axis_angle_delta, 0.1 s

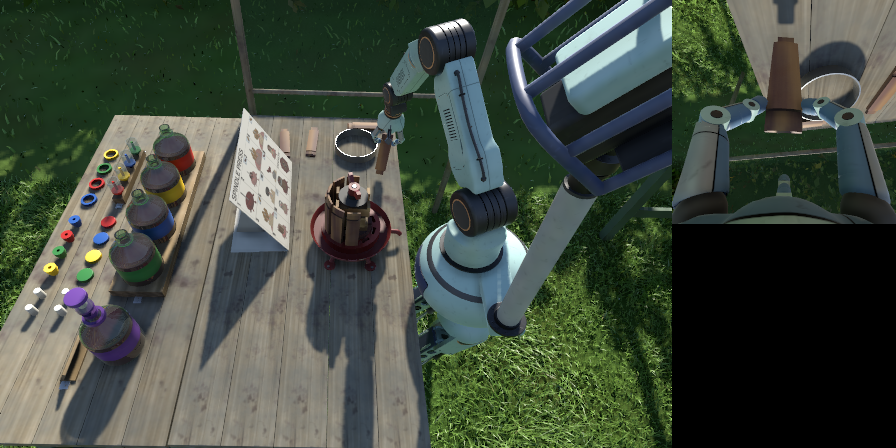R 159 -517 168, 0 -27 -96, 79 -59 17, 98, tips 0 -29 148, 23 17 148, -98 57 127. Base. Camera 337 651 1165, 0 -61 -79, -100 -3 3

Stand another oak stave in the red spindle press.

position: 0.0 0.0 0.0; rotation: 0.91 0.41 -0.02 0.2; gripper: 8.3; thumb: 0.0 0.5 -0.1; index: -0.5 -0.6 -0.2; middle: 0.0 0.0 0.0
base: 0.0 0.0 0.0
